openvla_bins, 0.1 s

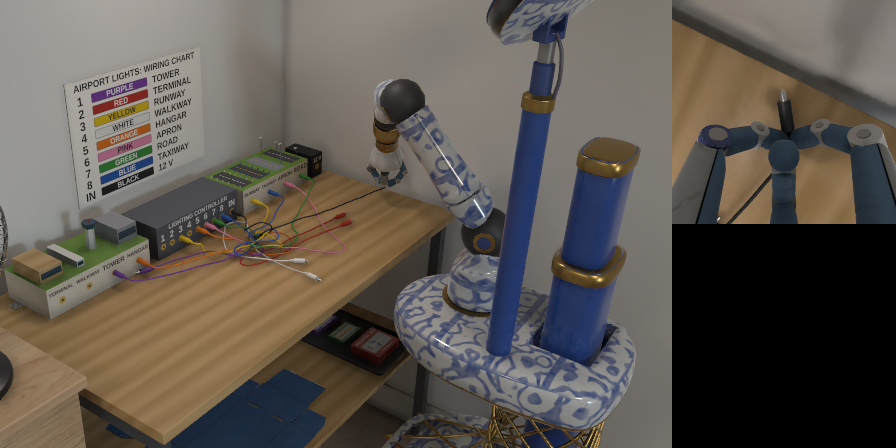R 136 -104 2196, 1 68 73, 77 46 -44, 10, tips 0 -4 131, 10 9 131, 18 -10 95. Base. Camera 960, 4 -89 -46

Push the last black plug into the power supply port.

130 129 127 128 128 128 0 128 128 128 128 128 128 128 128 128 128 128 128
